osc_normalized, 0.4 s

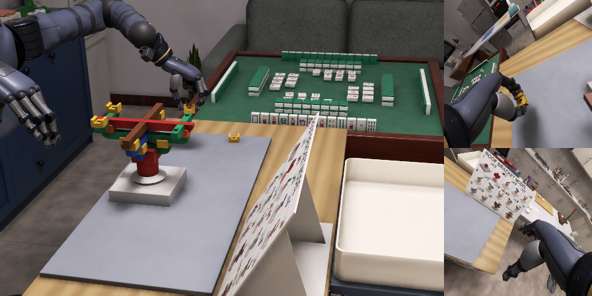R 424 -333 329, 0 0 -100, 100 0 0, 96, tips 15 -12 123, 21 106 124, 4 106 125, -13 107 122, -28 104 102. L 492 317 149, 4 1 -100, -95 -30 -4, 26, tips 15 -26 124, 23 -67 126, 6 -67 125, -10 -41 57, -21 -40 52. Camera 1033 -1199 743, -26 87 -41, 96 28 -2

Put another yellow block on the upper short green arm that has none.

[0.000, 0.000, 0.000, 0.000, 0.000, 0.000, -1.00, 0.000, 0.000, 0.000, 0.000, 0.000, 0.000, 0.000, 0.000, 0.000, 0.000, 0.000, 0.000, 0.000, 0.000, 0.000, 0.148, -0.450, 0.264, -0.003, -0.010, -0.143, 0.78, 0.000, 0.000, 0.000, 0.000, 0.000, 0.000, 0.000, 0.000, 0.000, 0.000, 0.000, 0.000, -0.005, -0.011, -0.010]
